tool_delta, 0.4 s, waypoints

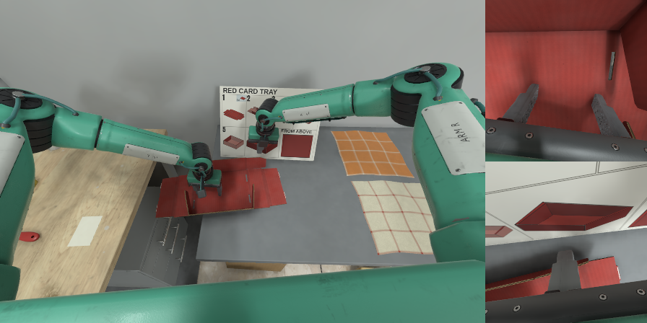R 71 592 549, -7 99 10, 100 7 -2, 0. L -132 652 384, 0 100 1, -100 0 8, 76. Base. Head -4 50. Camera 1527, 0 77 64, 100 0 0

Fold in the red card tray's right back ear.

R499500507500500500500 L502501509500501501499 B500500500
